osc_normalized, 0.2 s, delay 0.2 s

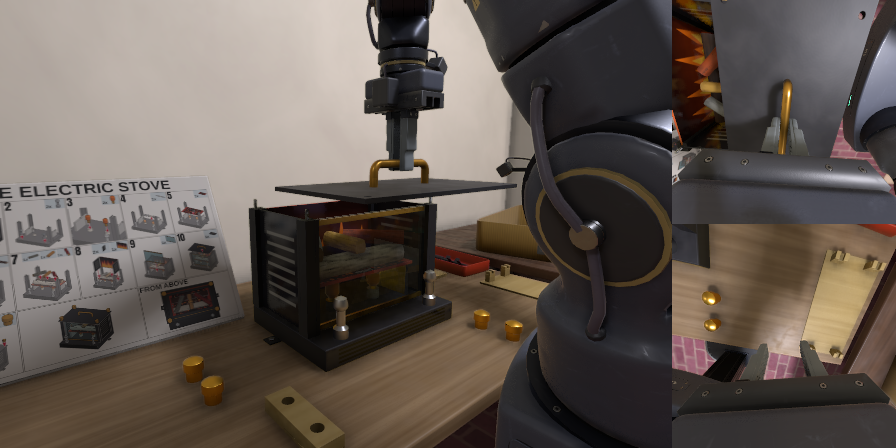R 321 -288 133, 0 0 -100, 28 -96 0, 45. L 393 52 296, -1 0 -100, -100 1 1, 11. Base. Camera -1 492 311, 77 -62 -18, -63 -78 -1

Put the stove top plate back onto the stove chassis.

[0.000, 0.000, 0.000, 0.000, 0.000, 0.000, 0.18, 0.281, -0.040, -0.006, 0.000, 0.000, 0.000, 0.99, 0.000, 0.000, 0.000]
